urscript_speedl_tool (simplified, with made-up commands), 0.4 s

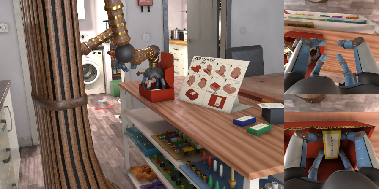R 54 485 2009, -4 99 12, 43 -9 90, 76, tips 0 -49 178, 47 1 179, 1 47 178, -48 -2 179. L -106 332 2125, 24 97 -5, -89 24 38, 60, tips 0 40 179, 40 0 179, 0 -39 179, -39 0 179. Base. Camera 512, -1 24 97, 100 5 0

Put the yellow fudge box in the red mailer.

right: speedl(in_tool([0.001, 0.000, -0.002, 0.00, 0.00, 0.00]), a=5)
right: rq_move(132)
right: set_thumb([0.000, -0.024, 0.001])
right: set_index([0.023, -0.001, 0.001])
right: set_middle([-0.002, 0.026, 0.001])
right: set_ring([-0.022, 0.001, 0.001])
left: speedl(in_tool([0.000, 0.000, 0.000, 0.00, 0.00, 0.00]), a=5)
left: rq_move(177)
left: set_thumb([0.000, 0.000, 0.000])
left: set_index([0.000, 0.000, 0.000])
left: set_middle([0.000, 0.000, 0.000])
left: set_ring([0.000, 0.000, 0.000])
set_base([0.000, 0.000, 0.000])
